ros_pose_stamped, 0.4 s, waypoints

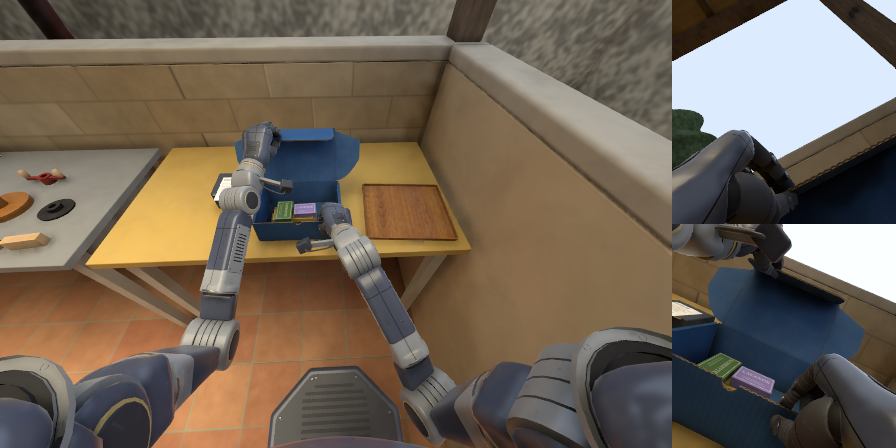R 523 22 82, 43 31 -85, 89 0 45, 0, tips 16 40 123, 17 52 124, 6 45 63, -10 42 56, -22 42 51. L 711 137 246, 89 -23 -38, -39 0 -92, 0, tips 15 -40 124, 18 -53 124, 5 -54 126, -12 -54 123, -28 -52 109. Base. Head -2 50. Camera 108 -3 582, 64 -3 -77, -4 -100 0
right_pose: {position: {x: 0.5232, y: 0.0218, z: 0.0818}, orientation: {x: 0.651, y: 0.707, z: 0.271, w: 0.054}}
right_gripper: {position: 0.0000}
right_thumb: {thumb_x: 0.0159, thumb_y: 0.0402, thumb_z: 0.1226}
right_index: {index_x: 0.0167, index_y: 0.0520, index_z: 0.1245}
right_middle: {middle_x: 0.0065, middle_y: 0.0451, middle_z: 0.0630}
right_ring: {ring_x: -0.0100, ring_y: 0.0420, ring_z: 0.0561}
right_little: {little_x: -0.0219, little_y: 0.0418, little_z: 0.0505}
left_pose: {position: {x: 0.7113, y: 0.1373, z: 0.2456}, orientation: {x: -0.539, y: 0.633, z: -0.456, w: 0.318}}
left_gripper: {position: 0.0000}
left_thumb: {thumb_x: 0.0145, thumb_y: -0.0403, thumb_z: 0.1242}
left_index: {index_x: 0.0181, index_y: -0.0526, index_z: 0.1245}
left_middle: {middle_x: 0.0050, middle_y: -0.0543, middle_z: 0.1258}
left_ring: {ring_x: -0.0122, ring_y: -0.0541, ring_z: 0.1228}
left_little: {little_x: -0.0276, little_y: -0.0524, little_z: 0.1090}
base: {forward: 0.0000, left: 0.0000, turn_left: 0.000}
head: {pan: -0.043, tilt: 0.879}

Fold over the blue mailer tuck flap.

right_pose: {position: {x: 0.5237, y: 0.0216, z: 0.0819}, orientation: {x: 0.651, y: 0.707, z: 0.272, w: 0.055}}
right_gripper: {position: 0.0002}
right_thumb: {thumb_x: 0.0193, thumb_y: 0.0695, thumb_z: 0.1075}
right_index: {index_x: 0.0237, index_y: 0.0217, index_z: 0.1063}
right_middle: {middle_x: 0.0065, middle_y: 0.0446, middle_z: 0.0629}
right_ring: {ring_x: -0.0105, ring_y: 0.0415, ring_z: 0.0567}
right_little: {little_x: -0.0213, little_y: 0.0414, little_z: 0.0507}
left_pose: {position: {x: 0.7339, y: 0.1371, z: 0.2180}, orientation: {x: -0.544, y: 0.635, z: -0.454, w: 0.309}}
left_thumb: {thumb_x: 0.0178, thumb_y: -0.0742, thumb_z: 0.1063}
left_index: {index_x: 0.0201, index_y: -0.0376, index_z: 0.1170}
left_middle: {middle_x: 0.0049, middle_y: -0.0432, middle_z: 0.1203}
left_ring: {ring_x: -0.0107, ring_y: -0.0427, ring_z: 0.1177}
left_little: {little_x: -0.0278, little_y: -0.0517, little_z: 0.1084}
head: {pan: -0.045, tilt: 0.879}
